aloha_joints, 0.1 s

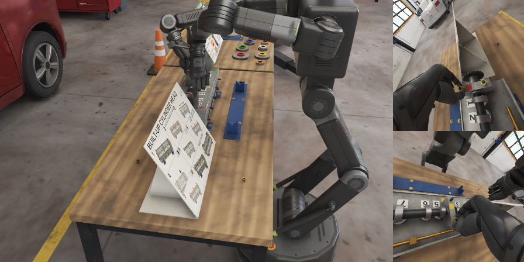R joints 82 12 -91 39 120 -100 -116, 516 -101 188, 0 0 -100, -82 58 1, 3, tips 15 33 124, 16 60 125, 6 43 74, -10 40 66, -21 39 60. L joints 103 3 -125 79 106 -97 172, 448 92 188, 0 0 -100, 25 -97 0, 3, tips 15 -33 125, 16 -59 126, 6 -44 74, -10 -40 66, -22 -39 60. Torso joints 387. Base. Camera 200 1379 860, 16 -82 -55, -98 -18 -1
[1.793, 0.048, -2.185, 1.378, 1.853, -1.688, 3.005, 0.04, 0.015, -0.033, 0.125, 0.016, -0.059, 0.126, 0.006, -0.044, 0.074, -0.010, -0.040, 0.066, -0.022, -0.039, 0.060, 1.437, 0.204, -1.585, 0.682, 2.097, -1.743, -2.032, 0.03, 0.015, 0.033, 0.124, 0.016, 0.060, 0.125, 0.006, 0.043, 0.074, -0.010, 0.040, 0.066, -0.021, 0.039, 0.060, 0.387, 0.000, 0.000, 0.000]

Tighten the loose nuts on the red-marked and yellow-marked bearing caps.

[1.793, 0.050, -2.184, 1.382, 1.847, -1.688, 2.999, 0.00, 0.016, -0.047, 0.121, 0.018, -0.047, 0.121, 0.006, -0.044, 0.071, -0.010, -0.041, 0.064, -0.021, -0.040, 0.058, 1.437, 0.217, -1.583, 0.707, 2.095, -1.725, -2.007, 0.03, 0.015, 0.032, 0.124, 0.016, 0.058, 0.125, 0.006, 0.043, 0.074, -0.010, 0.041, 0.065, -0.021, 0.039, 0.060, 0.387, 0.000, 0.000, 0.000]
